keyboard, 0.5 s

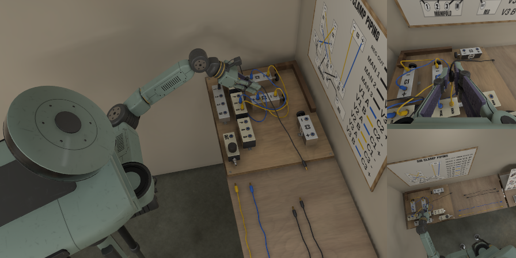R 95 1131 1034, 79 61 -3, -3 -2 -100, 11. Base. Camera 1326, -10 80 60, 99 12 0

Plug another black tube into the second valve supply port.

> a39 f53 w59 k1 q8 l5 x11
